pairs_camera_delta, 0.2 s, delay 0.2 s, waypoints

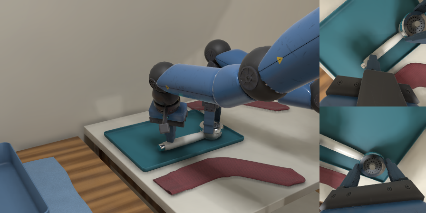R 160 54 1173, -2 92 38, 37 -35 86, 71. L 32 85 1097, 9 71 70, 96 13 -26, 0. Base. Camera 547, 2 -92 -39

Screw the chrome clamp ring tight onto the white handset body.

R: position x=-1 y=+1 z=+0 rotation rx=+0.2 ry=+0.1 rz=+0.1 grip=+9 | L: position x=+0 y=+5 z=+1 rotation rx=-0.2 ry=-0.2 rz=-0.4 grip=+1 | base forward=+0 left=+1 turn_left=+0.0
